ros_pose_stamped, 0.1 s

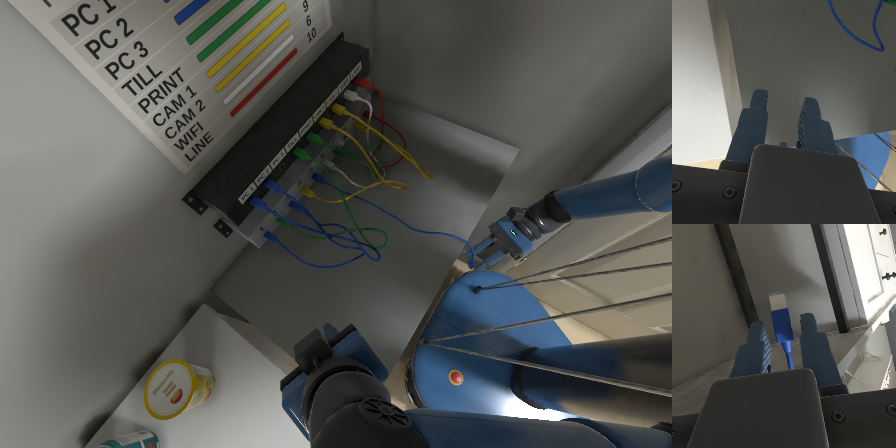R 238 -83 684, 42 80 -43, -85 52 12, 28. L 385 288 1041, 46 -15 -88, -31 -95 0, 28. Base. Camera 308 269 1464, 34 -29 -90, -81 -57 -13
right_pose: {position: {x: 0.2383, y: -0.0827, z: 0.6841}, orientation: {x: -0.384, y: 0.753, z: 0.306, w: 0.438}}
right_gripper: {position: 0.0278}
left_pose: {position: {x: 0.3848, y: 0.2878, z: 1.0410}, orientation: {x: 0.957, y: -0.153, z: 0.245, w: 0.037}}
left_gripper: {position: 0.0279}
base: {forward: 0.0000, left: 0.0000, turn_left: 0.000}

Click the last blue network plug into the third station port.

right_pose: {position: {x: 0.2383, y: -0.0826, z: 0.6843}, orientation: {x: -0.384, y: 0.753, z: 0.306, w: 0.438}}
right_gripper: {position: 0.0000}
left_pose: {position: {x: 0.3849, y: 0.2877, z: 1.0410}, orientation: {x: 0.957, y: -0.153, z: 0.245, w: 0.038}}
base: {forward: 0.0001, left: 0.0000, turn_left: 0.000}
